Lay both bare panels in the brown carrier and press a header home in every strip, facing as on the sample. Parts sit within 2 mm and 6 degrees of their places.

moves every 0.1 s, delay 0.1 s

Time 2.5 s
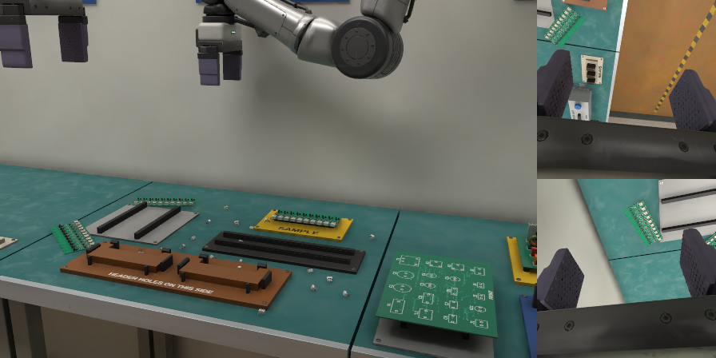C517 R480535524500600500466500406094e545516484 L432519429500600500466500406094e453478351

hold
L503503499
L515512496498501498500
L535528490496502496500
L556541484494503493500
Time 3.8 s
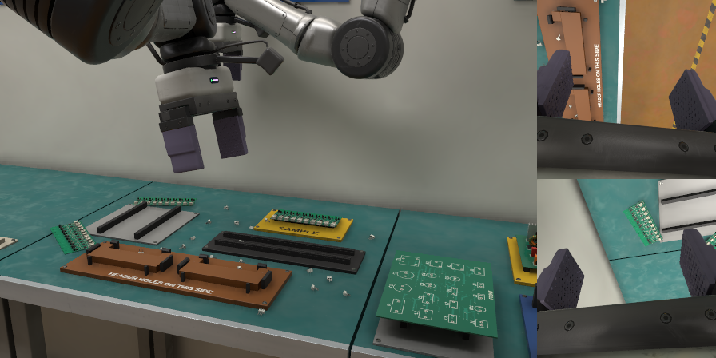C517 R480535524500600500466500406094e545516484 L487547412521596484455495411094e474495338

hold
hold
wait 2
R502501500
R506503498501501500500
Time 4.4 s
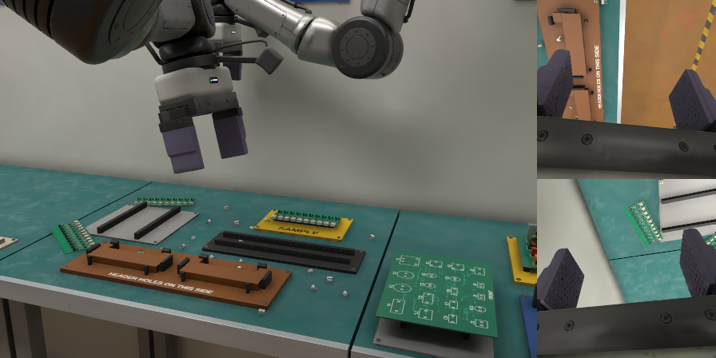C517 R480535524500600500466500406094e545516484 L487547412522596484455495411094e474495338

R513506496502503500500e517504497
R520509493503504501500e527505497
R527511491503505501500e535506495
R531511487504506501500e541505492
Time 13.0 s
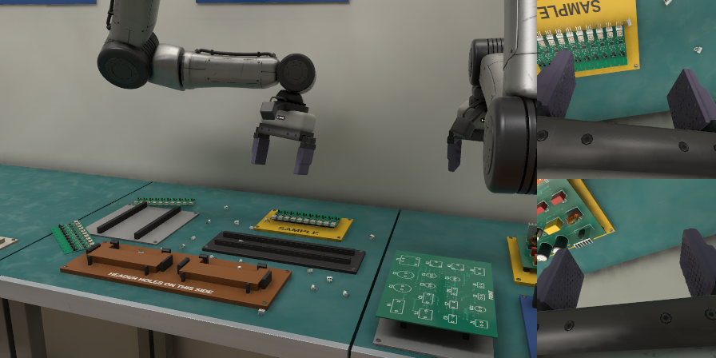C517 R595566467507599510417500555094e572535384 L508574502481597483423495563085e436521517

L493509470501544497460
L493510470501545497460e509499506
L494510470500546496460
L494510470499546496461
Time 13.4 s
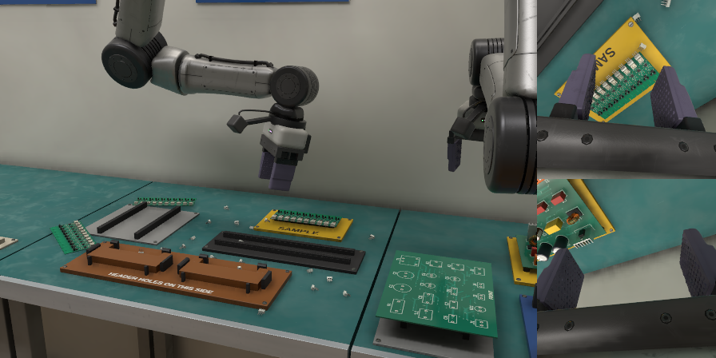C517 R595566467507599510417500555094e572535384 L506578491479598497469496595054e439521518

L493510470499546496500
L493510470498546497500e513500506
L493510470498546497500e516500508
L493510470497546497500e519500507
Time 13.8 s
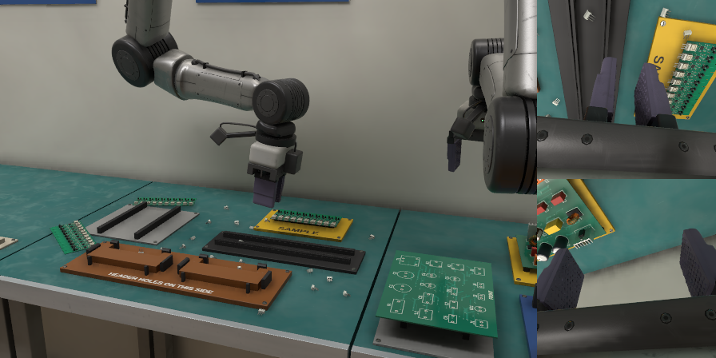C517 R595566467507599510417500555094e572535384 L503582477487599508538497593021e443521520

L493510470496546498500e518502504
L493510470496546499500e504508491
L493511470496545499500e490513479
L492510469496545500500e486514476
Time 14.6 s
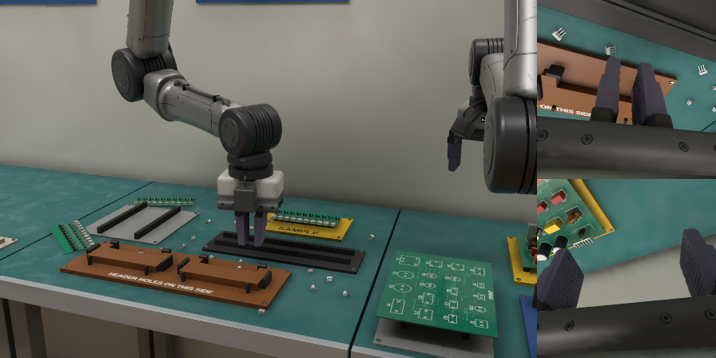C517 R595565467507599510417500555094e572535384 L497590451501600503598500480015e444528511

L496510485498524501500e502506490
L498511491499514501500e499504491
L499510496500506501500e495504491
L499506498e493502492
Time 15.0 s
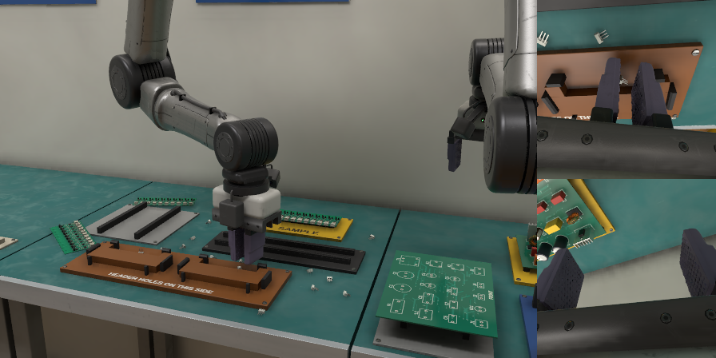C517 R595565467507599510417500555094e573535384 L495595444500600500583500444015e444531506

L500503501500500500500e495501497
hold
hold
hold
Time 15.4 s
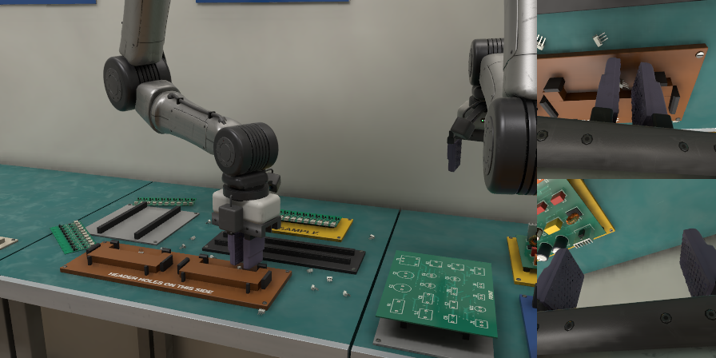C517 R595566467507599510417500555094e572535384 L495596444500600500582500443015e442532504

hold
L500503500
L500505500501499500500
L500505499
L500503499
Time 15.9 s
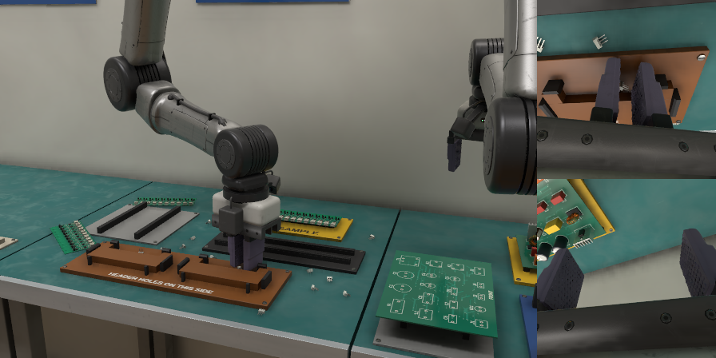C517 R595566467507599510417500555094e573535384 L495597444500600501582501443015e442532503

L500502500
hold
hold
hold
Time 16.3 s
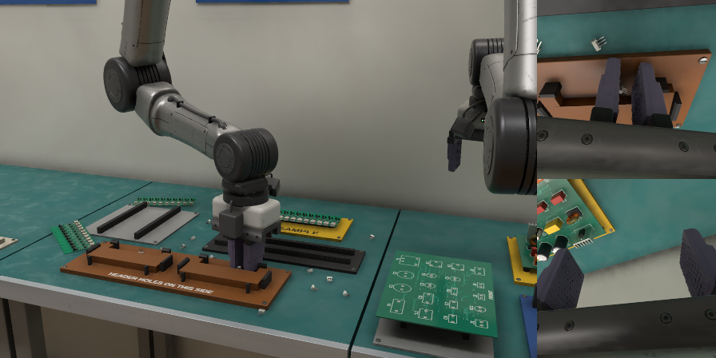C517 R595566467507599510417500555094e573535384 L495598444500600501583501444015e442532503

L499499500
L499499501500500499497
hold
hold
hold
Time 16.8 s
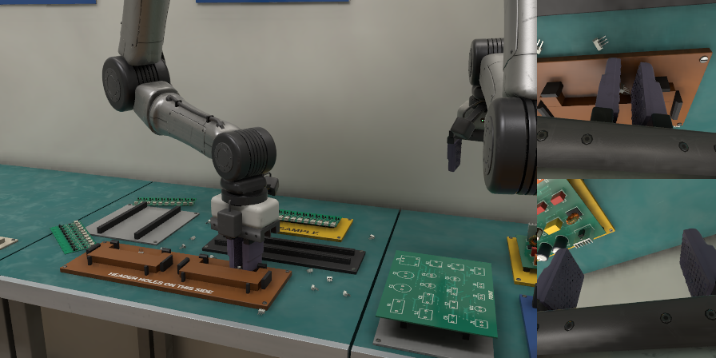C517 R595566467507599510417500555094e573535384 L495598444501600501583500444015e442532503

L500500500501500500497
hold
hold
hold
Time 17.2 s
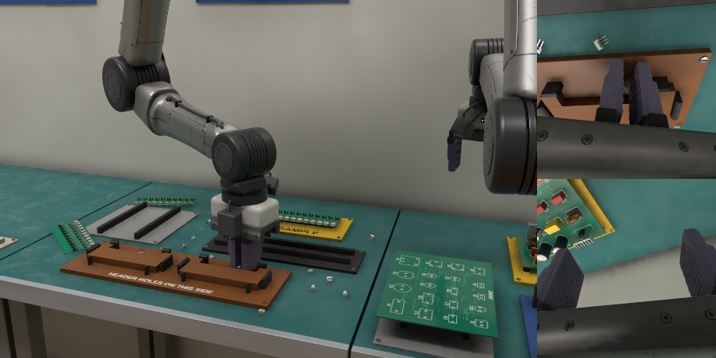C517 R595566467507599510417500555094e573535384 L495598444501600502583501444010e442532503

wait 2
L500498500
L500495499
L502491498501500499500
L505488496504500497500
L511487490511500492500e504509481
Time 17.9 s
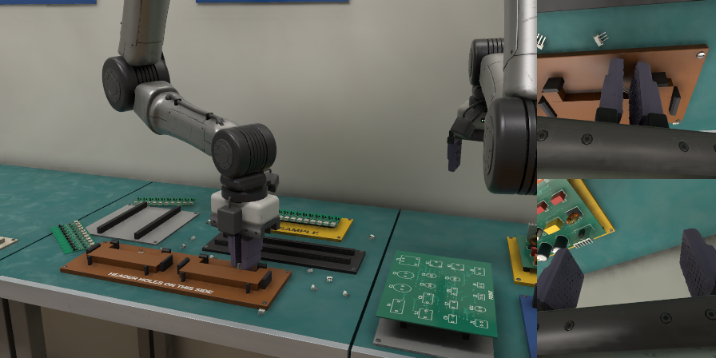C517 R595566467507599510417500555094e573535384 L495596444501600503583500444010e442532503

L518486484519500487500e501516461
L525488477526500483500e496519440
L530492473530500479500e495517426
L532495472532500477500e497512422
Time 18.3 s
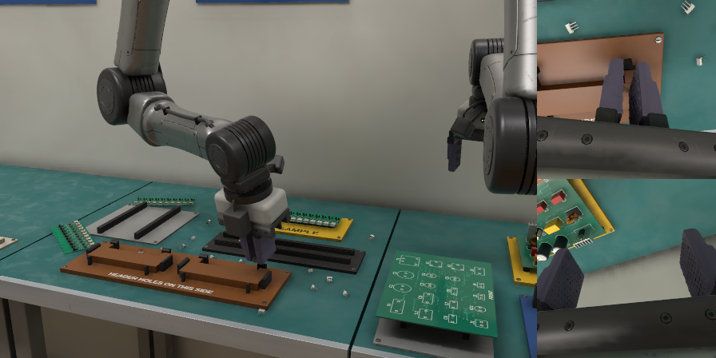C517 R595566467507599510417500555094e573535384 L503590438518594528583500444010e442538487

L531497472533501478500e504507427
L527503475530501480500e512503438
L523510479524501483500e519501451
L514514487515501489500
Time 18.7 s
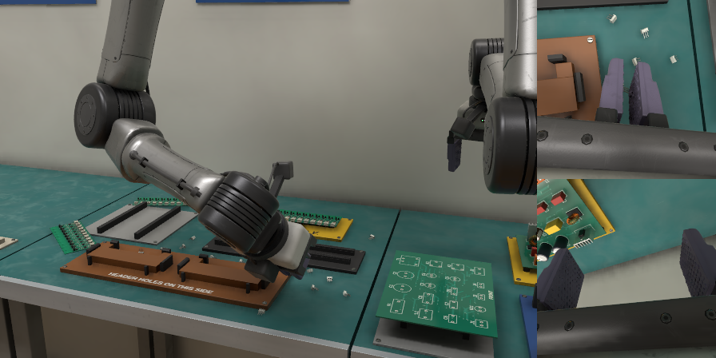C517 R595566467507599510417500555094e573535384 L514589427542567562583500444010e444541457

L507514494507501495500
L502511499
L500507500500500500500
L499504500
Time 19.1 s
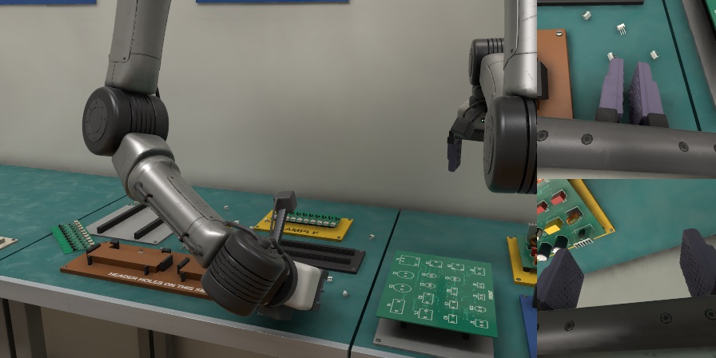C517 R595566467507599510417500555094e572535384 L520595423550547573582500443010e450542449

L500503500
hold
L500500500500500500515
hold
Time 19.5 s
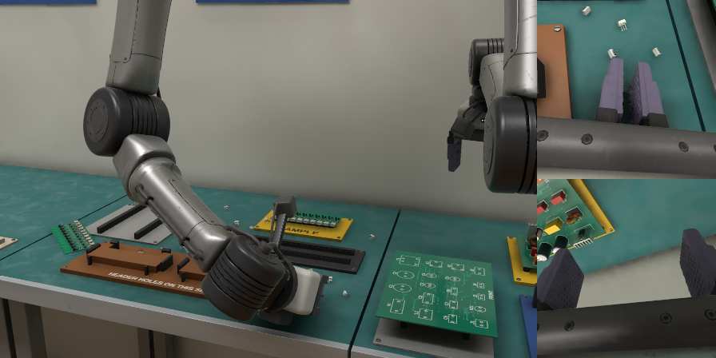C517 R595566467507599510417500555094e572535384 L520596423550547573582500443010e451542448

hold
hold
hold
hold
hold
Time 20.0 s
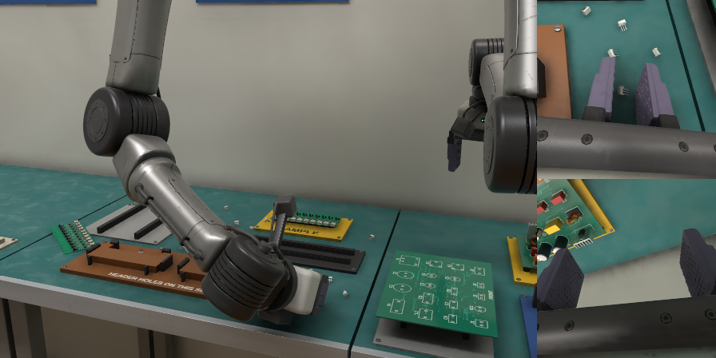C517 R595566467507599510417500555094e573535384 L520596423550547573582500443023e451542448

hold
L499496500
L498491501499500501497
L492485503495498503500
L483482508490496507500
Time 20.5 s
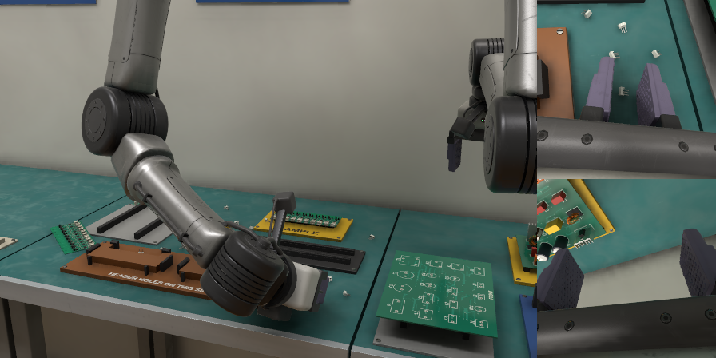C517 R595566467507599510417500555094e573535384 L519594423550548572582500443025e449542449

L465487517478493514500
L448495525468489519497e446484532
L439501529462487520500e443478540
L439505528460487519497e445472544
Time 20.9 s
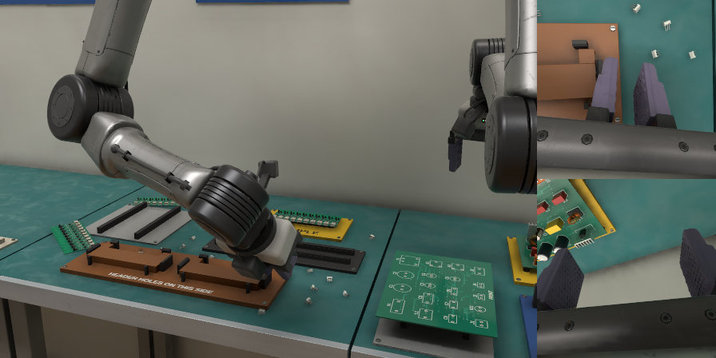C517 R595566467507599510417500555094e573535384 L505589429531576557588500452019e432537458

L442506526460488517500
L445505524461489514497e452460540
L449501523464489512500e457457536
L452497520466490510500
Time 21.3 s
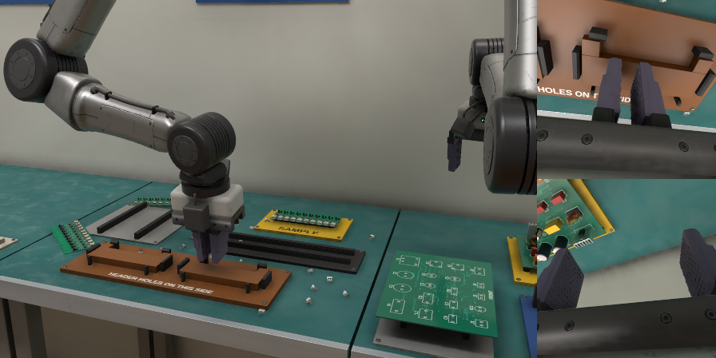C517 R595566467507599510417500555094e573535384 L482591440504599512594500467013e410523476

L455495519467491508500
L458496518469491506500
L460498517471491506500
L470501513477493504500
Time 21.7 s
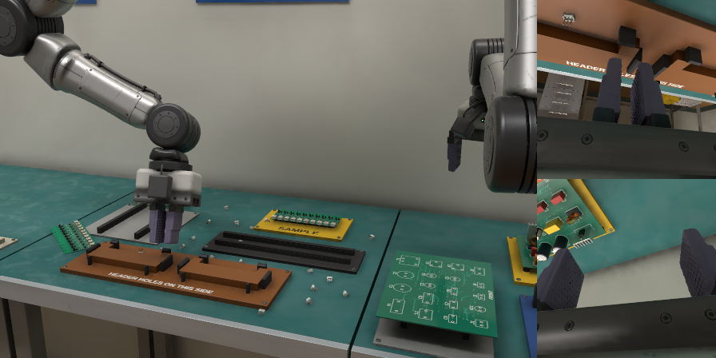C517 R595566467507599511417500555094e572535384 L460590450493590458599499483013e397505492

L481503508485495502500
L490505503492498501500
L496506500
L500504499499500500500
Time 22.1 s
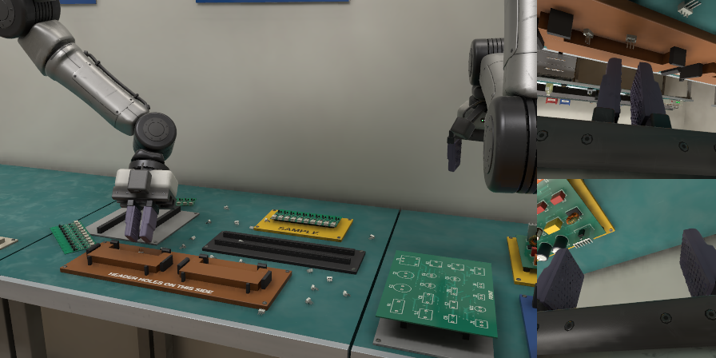C517 R595566467507599510417500555094e573535384 L450591454494577437600500490013e395499497

hold
hold
L500502500
L500504500500499500500
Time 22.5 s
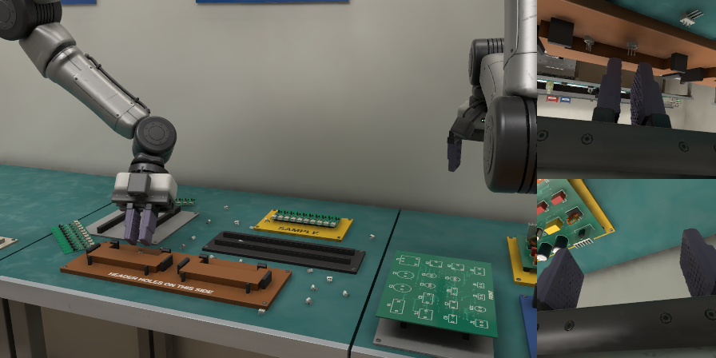C517 R595566467507599510417500555094e573535384 L450592454494577436600500490013e396499497

L500504499
L500503499501499500500
L500503500
L500503500
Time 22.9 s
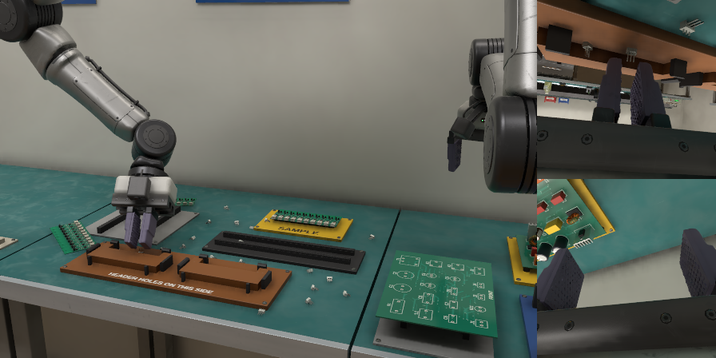C517 R595566467507599510417500555094e572535384 L450594454495577436600500492013e396500497

hold
hold
hold
L500499501
L500499501500500500497
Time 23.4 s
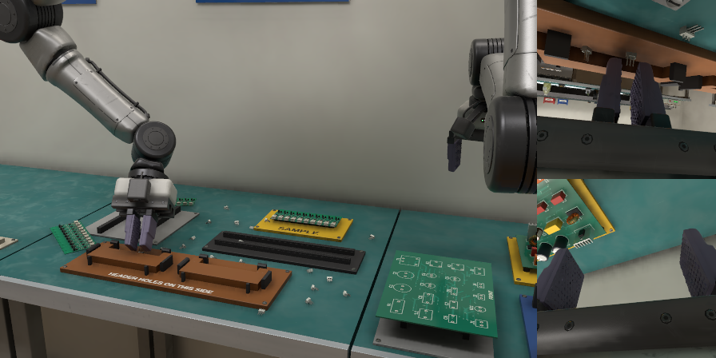C517 R595566467507599510417500555094e572535384 L450594454495577437600500492013e396501496

hold
L499500500500500500496
hold
hold
L500500500500500500497
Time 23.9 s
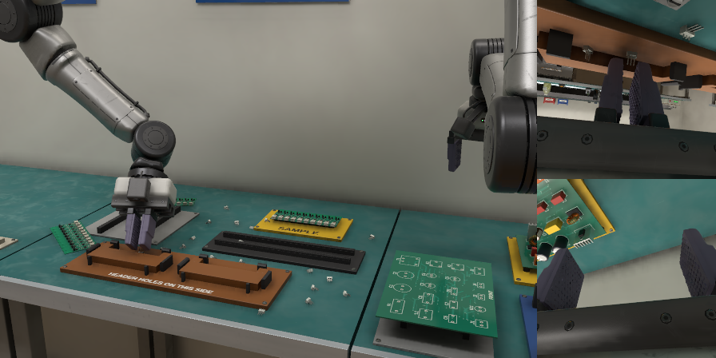C517 R595566467507599510417500555094e573535384 L450594454495577437600500492008e396500497

hold
hold
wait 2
L500497500500500500509
L500494500
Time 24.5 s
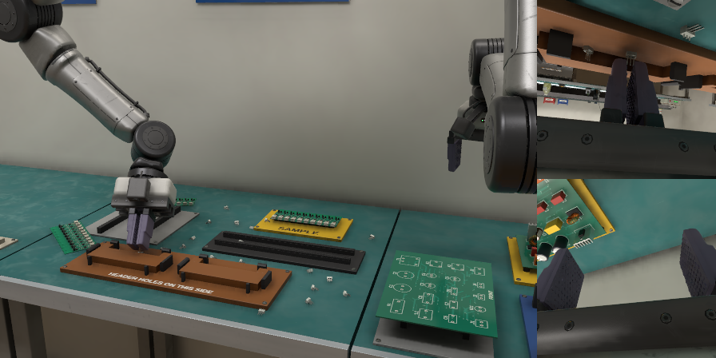C517 R595566467507599510417500555094e572535384 L450594454495577437600500492005e396500497

L496490500502500500500
L490488500505500500500
L473489501512500499500
L457492502519500498500
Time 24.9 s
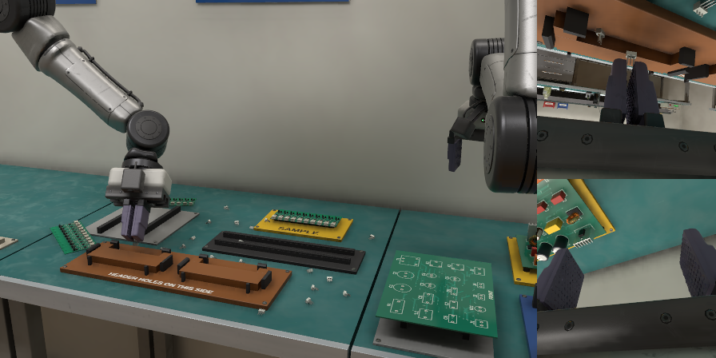C517 R595566467507599510417500555094e573535384 L447590454495581441600500492005e393496496

L448496502522500498500
L447500502523501498500
L450506503523501498500
L453511503522501498500
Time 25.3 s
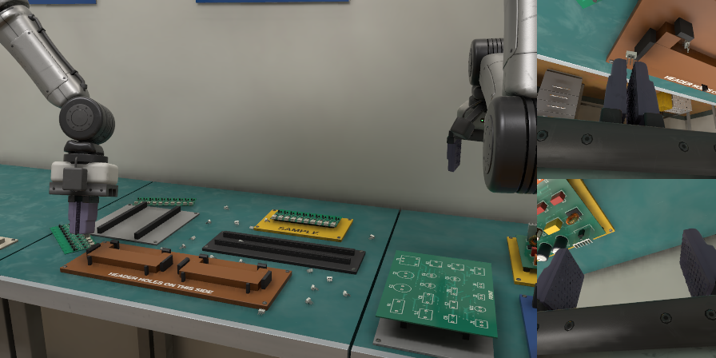C517 R595566467507599510417500555094e572535384 L427588455497594466600500492005e384480491

L459515502520501498500
L473517501513501499500
L488517501506500499500e500510489
L497513502
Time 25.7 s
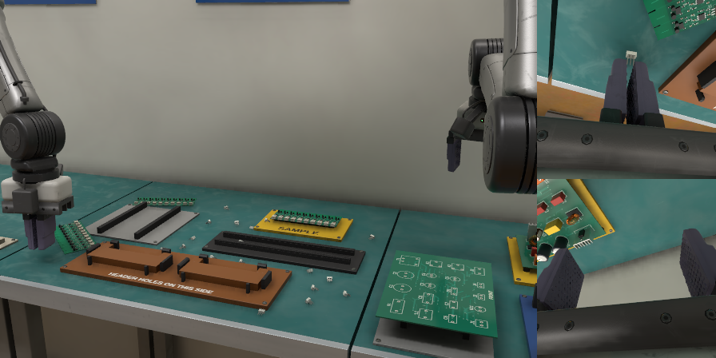C517 R595566467507599510417500555094e573535384 L410595455499600493600500490005e381477486

L499507500501500500500
L500504499
L500502497
L500502496
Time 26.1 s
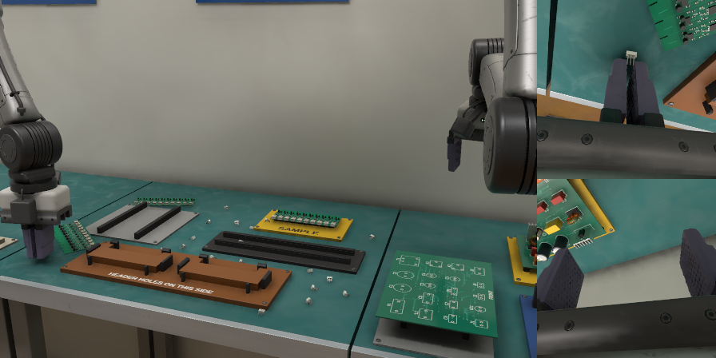C517 R595566467507599510417500555094e573535384 L409598455500600495600500491005e381480483

L500502495
L500502495
L500502495
L500502495
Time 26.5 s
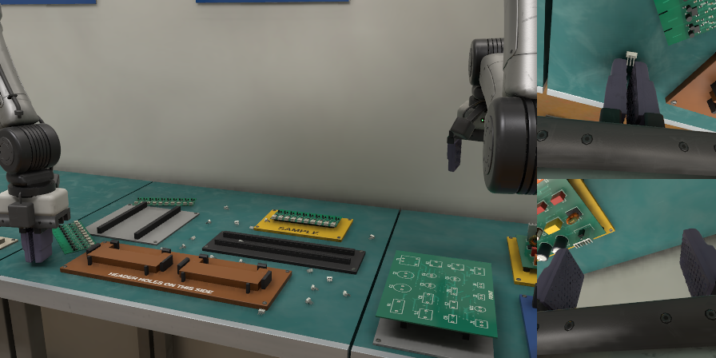C517 R595566467507599510417500555094e572535384 L409599453500600495600500491005e381481482

L500502496
L499502497
L499502498
hold
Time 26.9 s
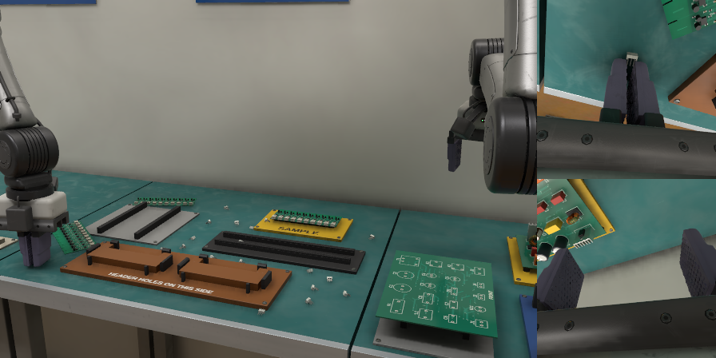C517 R595566467507599510417500555094e572535384 L409600451500600495600500491006e382482481

L500500499500500500514
hold
hold
hold
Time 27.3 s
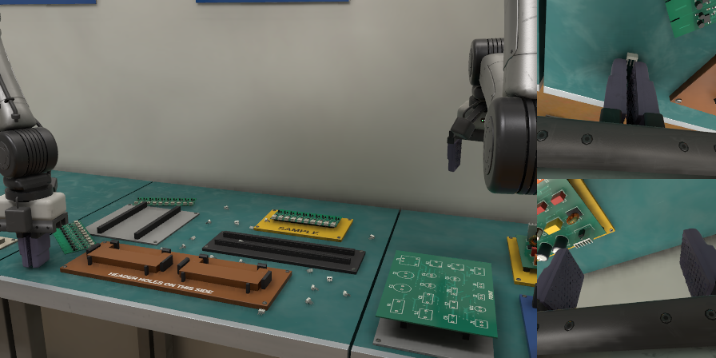C517 R595566467507599510417500555094e573535384 L409600451500600495600500491005e382482481

hold
hold
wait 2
L500497501
L501492501500500500480
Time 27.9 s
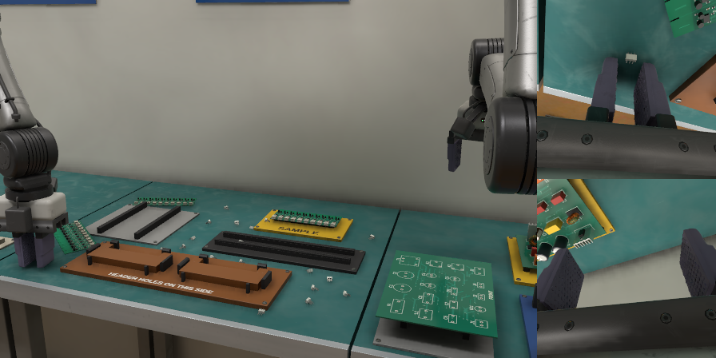C517 R595566467507599510417500555094e573535384 L409600451500600495600500491020e382482481

L503486500501501500500
L508481500503502500500
L523479503508505499500
L540480505514508498500
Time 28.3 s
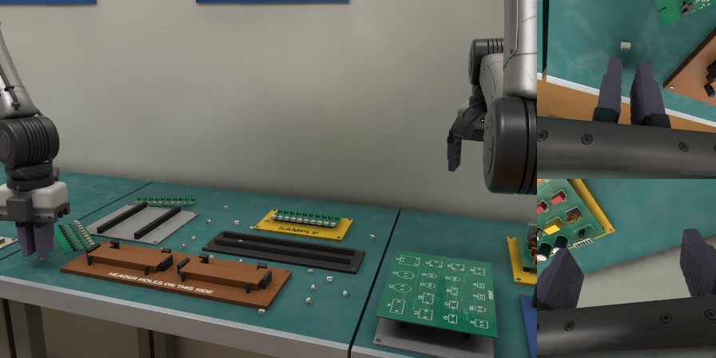C517 R595566467507599510417500555094e572535384 L411594451500600497599500489008e381478482

L553487506518510497500
L557494506519511496500
L551498506517510495500
L541499506514508495500
